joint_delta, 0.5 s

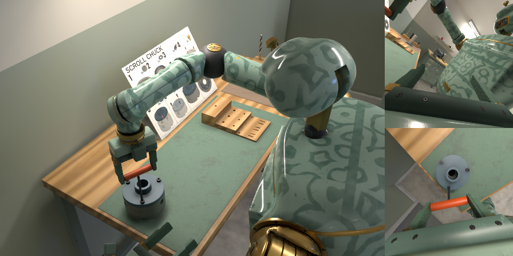R joints 104 14 -95 88 131 -105 -39, 480 -23 192, -1 1 -100, -57 -82 0, 83. L joints 24 47 -41 106 -57 91 -94, 301 110 175, -41 -89 21, -75 46 47, 110. Torso joints 344. Base. Camera 51 568 897, 32 -72 -62, -92 -39 -2

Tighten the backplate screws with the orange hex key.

R518511510506527476475490 B500500500
